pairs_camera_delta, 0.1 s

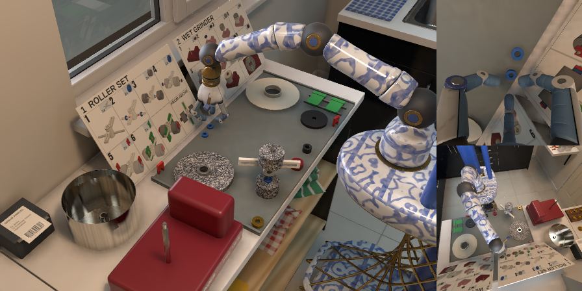R -24 -94 1659, -1 74 67, -79 -42 45, 34, tips 0 -25 132, 21 12 132, -22 12 133. Base. Camera 1961, 1 -74 -67

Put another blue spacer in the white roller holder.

position x=+0 y=+4 z=+4 grip=-1 thumb thumb_x=+0 thumb_y=+0 thumb_z=+0 index index_x=+0 index_y=+0 index_z=+0 middle middle_x=+0 middle_y=+0 middle_z=+0 | base forward=+0 left=+0 turn_left=+0.0
